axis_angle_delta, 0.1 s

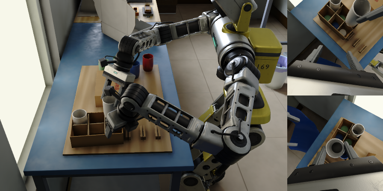R 499 226 184, 30 39 -87, 80 -61 0, 56. L 446 372 181, 26 -33 -90, -78 -63 0, 78. Base. Camera 335 1071 860, 4 -79 -61, -100 -6 1

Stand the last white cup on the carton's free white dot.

right position: -1.0 2.0 -0.4; rotation: 0.00 0.00 1.00 2.0; gripper: 5.1
left position: 0.0 0.0 0.0
base: 0.0 0.0 0.0
